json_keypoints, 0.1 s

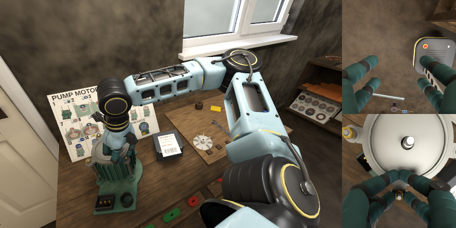R 422 -189 188, 17 4 -99, 19 -98 0, 0, tips 18 -7 130, 19 7 130, -19 13 131, -19 -13 131. L 303 400 241, 0 0 -100, 0 -100 0, 56, tips 19 36 131, 19 -36 131, -19 -37 131, -19 36 131. Base. Head -49 37. Camera 108 -65 574, 52 -60 -61, -76 -65 0
{"right": {"points": [401.8, -193.8, 306.7, 419.9, -179.5, 188.5, 423.7, -199.2, 188.4], "thumb": [18.5, -6.6, 130.3], "index": [18.6, 6.8, 130.4], "middle": [-18.6, 13.3, 130.5], "ring": [-18.6, -13.1, 130.9]}, "left": {"points": [302.6, 400.6, 361.1, 303.0, 362.1, 241.2, 302.8, 438.4, 241.0], "thumb": [18.8, 36.0, 131.0], "index": [18.6, -36.4, 130.9], "middle": [-18.6, -36.5, 130.9], "ring": [-18.6, 36.3, 131.0]}, "base": [0.0, 0.0, 0.000], "head": [-0.861, 0.654]}

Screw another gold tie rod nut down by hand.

{"right": {"points": [401.9, -191.2, 307.0, 423.8, -184.3, 188.8, 421.4, -204.1, 188.9], "thumb": [18.5, -5.5, 130.2], "index": [18.6, 4.2, 129.3], "middle": [-18.6, 9.9, 129.3], "ring": [-18.6, -8.7, 129.2]}, "left": {"points": [302.7, 400.6, 361.1, 303.2, 362.1, 241.3, 303.0, 438.3, 241.0], "thumb": [18.8, 36.2, 131.0], "index": [18.6, -36.6, 130.9], "middle": [-18.6, -36.7, 130.9], "ring": [-18.6, 36.1, 131.0]}, "head": [-0.860, 0.654]}
